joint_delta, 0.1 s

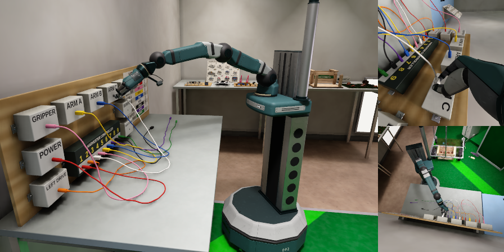R joints -13 59 41 22 -62, 892 169 270, 64 -40 -66, 53 85 0, 3, tips 17 34 124, 16 59 125, 6 45 63. Torso joints 635. Base. Camera 871 1351 491, -23 -92 -31, -97 25 -1

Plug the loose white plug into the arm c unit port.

R503527437556524497t499517494i502483493m500500500 B500500500
